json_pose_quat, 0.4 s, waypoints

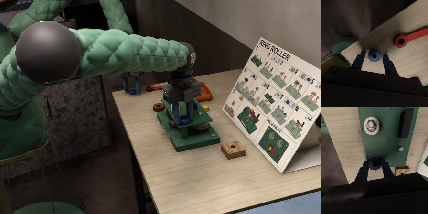R 603 -388 98, -1 2 -100, 99 13 -1, 35. L 539 66 18, 0 0 -100, 68 -73 0, 50. Camera 255 -1399 700, 23 86 -46, 95 -30 -8
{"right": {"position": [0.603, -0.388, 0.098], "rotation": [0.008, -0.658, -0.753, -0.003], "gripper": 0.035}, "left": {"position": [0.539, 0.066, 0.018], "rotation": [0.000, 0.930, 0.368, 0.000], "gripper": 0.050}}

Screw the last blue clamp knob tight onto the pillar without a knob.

{"right": {"position": [0.603, -0.388, 0.099], "rotation": [0.008, -0.658, -0.753, -0.002], "gripper": 0.050}, "left": {"gripper": 0.000}}
